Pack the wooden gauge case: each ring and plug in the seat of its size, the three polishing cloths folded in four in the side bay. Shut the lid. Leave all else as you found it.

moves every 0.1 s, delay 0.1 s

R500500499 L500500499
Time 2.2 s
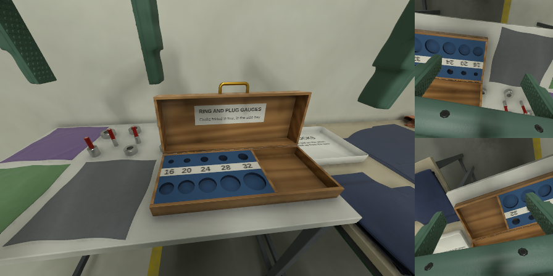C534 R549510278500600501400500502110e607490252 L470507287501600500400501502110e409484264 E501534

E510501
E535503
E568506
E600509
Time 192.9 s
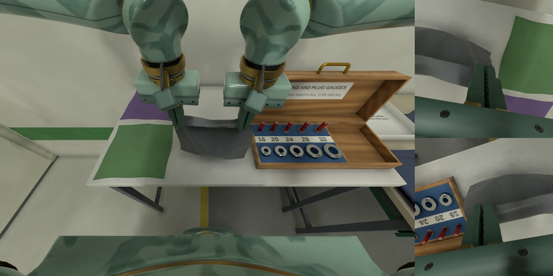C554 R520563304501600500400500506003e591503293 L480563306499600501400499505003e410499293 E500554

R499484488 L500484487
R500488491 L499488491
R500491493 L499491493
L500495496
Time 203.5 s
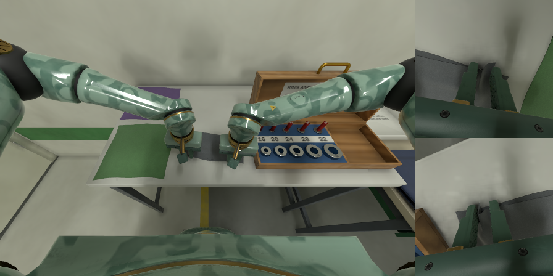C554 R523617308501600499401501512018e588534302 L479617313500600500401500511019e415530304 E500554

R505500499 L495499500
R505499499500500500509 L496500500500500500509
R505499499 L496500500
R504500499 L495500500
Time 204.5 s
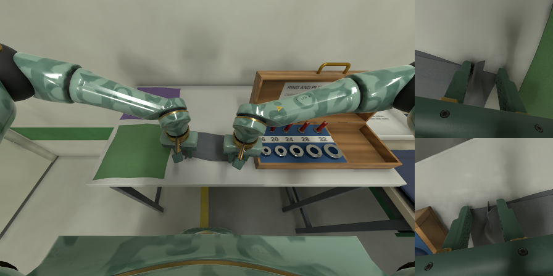C554 R525617307501600499401501512036e591534301 L476617313500600500401500511036e412530303 E500554

R500486500501500501500 L500486500
R500478500 L500477500
R500472501500500500503 L498472499
R496469504500500500500 L493470499
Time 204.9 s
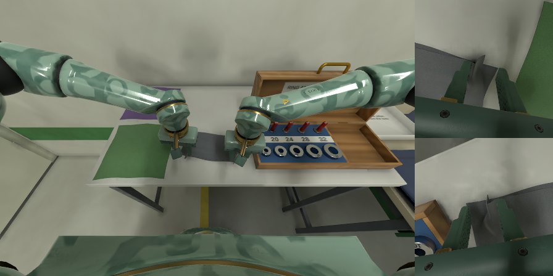C554 R525608308500600500401500512039e592529300 L476608313500600501401500512036e410524302 E500554

R492471508500500500503 L487473499500500501503
R487475512 L480477499
R485480515500500500503 L474482498
R486485515 L470485498499500500500
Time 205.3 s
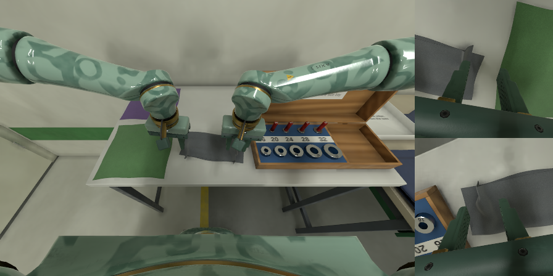C554 R520597312499600500401499512045e589523301 L468598313500600501401500512039e402518297 E500554

R487487514500500500503 L469486498
R487488513 L470487498
R488489513 L472487498
R490490511 L475489498
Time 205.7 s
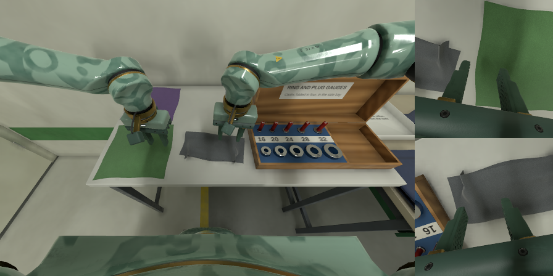C554 R515592318500600500401500512048e583520302 L455592312500600500401500512039e391515289 E500554

R491492509 L479491498
R493494506 L485493499
R496495505501500500503 L490495499
L495497499
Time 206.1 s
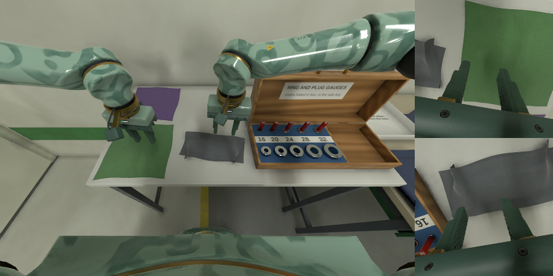C554 R512589321500600500401500511049e580519303 L448589312500600500401500512039e385514283 E500554

L498499499
hold
hold
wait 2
R497505500
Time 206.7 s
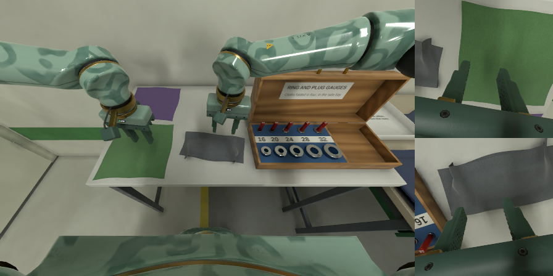C554 R512589322500600501401499512051e580519303 L448589312500600500401500512039e385514283 E500554

R494512501
R491519503500501500500
R489524503
R488528503500502500500
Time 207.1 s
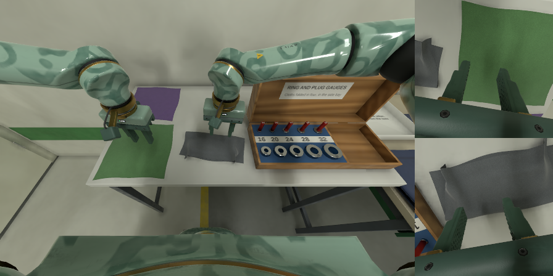C554 R509597323500600500401500513051e576523305 L448589312500600500401500512039e385514283 E500554

R488530503
R490529503500501500500
R492528502500501500500
R495525501
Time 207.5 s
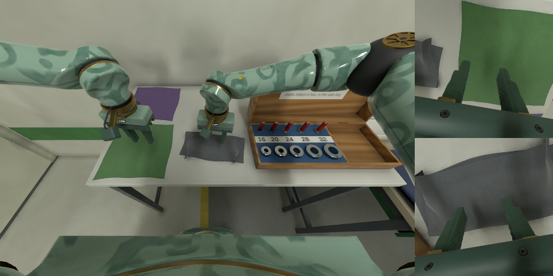C554 R504610324500600500401500515051e570532307 L448589312500600500401500512039e385513283 E500554

R498521500
R499516499
R500511499
R500506499
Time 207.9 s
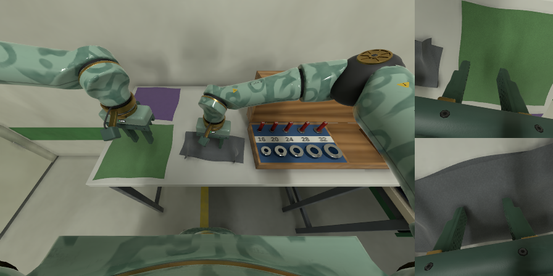C554 R503617324500600500401500515051e568536307 L448589312500600500401500512039e385513283 E500554

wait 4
R500500500
R500501500
R500502500
R500503500
hold
R501503499500500500497
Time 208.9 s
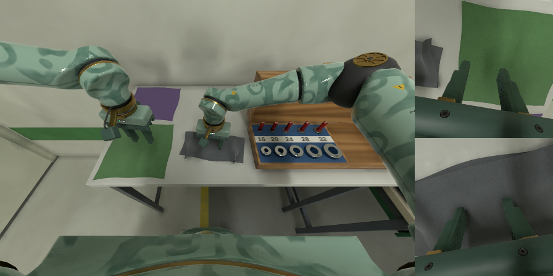C554 R503618325500600500401500515051e568537308 L448589312500600500401500512039e385514283 E500554

R500503499500500500491
hold
R500502500
hold
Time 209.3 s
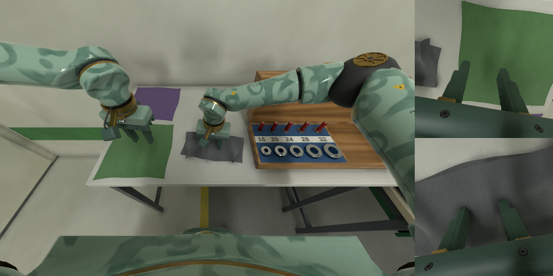C554 R503618325500600500401500515042e568537308 L448589312500600500401500512039e385514283 E500554

R500503500500500500495
hold
R501502499
hold
R501503499499500500493
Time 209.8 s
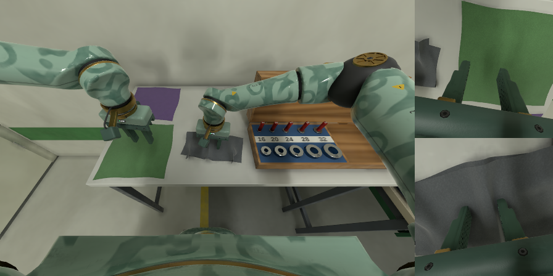C554 R503618325500600500401500515037e568537308 L448589312500600500401500512039e385514283 E500554

hold
R500503499500500500500
hold
R501503499500500500493
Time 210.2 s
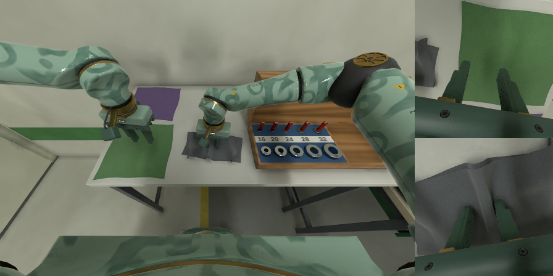C554 R503618325500600500401500515030e568537308 L448589312500600500401500512039e385514283 E500554

hold
hold
R500502500
R500503500499500500494
hold
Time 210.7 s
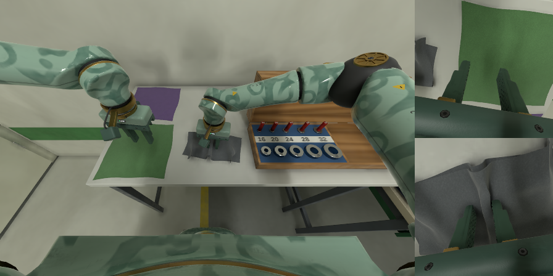C554 R503618325500600500401500515018e568537308 L448589312500600500401500512039e385514283 E500554

R501503499500500500500
hold
R501502499500500500493
hold
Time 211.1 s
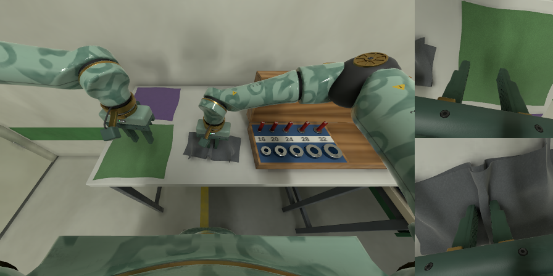C554 R503618325500600500401500515013e568537308 L448589312500600500401500512039e385514283 E500554

R501503499
hold
R501503499500500500495
hold
hold
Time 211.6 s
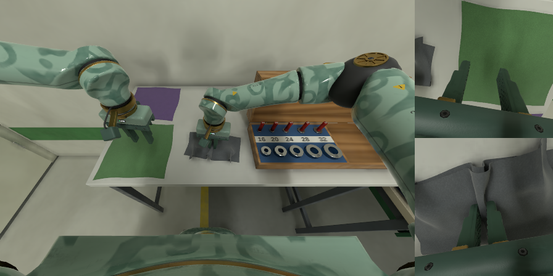C554 R503618325500600500401500515010e569537307 L448589312500600500401500512039e385514283 E500554

hold
R501503499499500500495
hold
hold
hold
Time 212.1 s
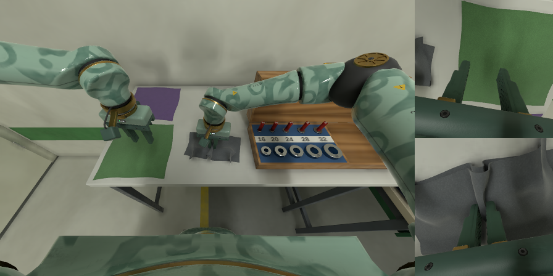C554 R503618325499600500401500515009e569537307 L448589312500600500401500512039e385514283 E500554

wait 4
R500498500
R500495499
R500490499
R500486499
R500483500500500499500
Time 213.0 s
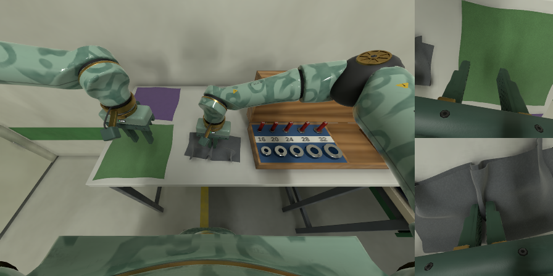C554 R503615324500600500401500515008e569534307 L448589311500600500401500512039e385513283 E500554

R500482500
R500481500
R500481499
R500481500
